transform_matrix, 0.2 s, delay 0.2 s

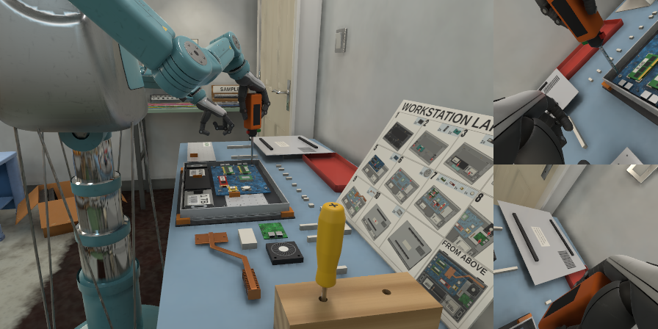R 451 109 186, 2 2 -100, 88 47 2, 36, tips 16 20 124, 21 70 125, 5 71 125. L 346 246 89, 0 -1 -100, -100 8 0, 28, tips 16 -17 107, 16 -77 107, 6 -44 74. Base. Camera 267 -908 348, 15 94 -30, 99 -16 0
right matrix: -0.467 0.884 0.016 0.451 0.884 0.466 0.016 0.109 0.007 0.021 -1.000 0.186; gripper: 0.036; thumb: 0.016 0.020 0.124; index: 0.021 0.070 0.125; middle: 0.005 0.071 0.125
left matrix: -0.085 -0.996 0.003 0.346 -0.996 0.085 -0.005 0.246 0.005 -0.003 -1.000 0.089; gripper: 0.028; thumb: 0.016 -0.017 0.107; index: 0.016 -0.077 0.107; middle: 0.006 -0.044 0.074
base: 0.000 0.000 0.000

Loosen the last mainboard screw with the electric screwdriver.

right matrix: -0.474 0.880 0.024 0.452 0.880 0.474 0.015 0.110 0.002 0.028 -1.000 0.177; gripper: 0.021; thumb: 0.018 0.049 0.116; index: 0.019 0.051 0.119; middle: 0.005 0.061 0.122
left matrix: -0.085 -0.996 0.003 0.346 -0.996 0.085 -0.006 0.246 0.005 -0.003 -1.000 0.089; index: 0.016 -0.076 0.108
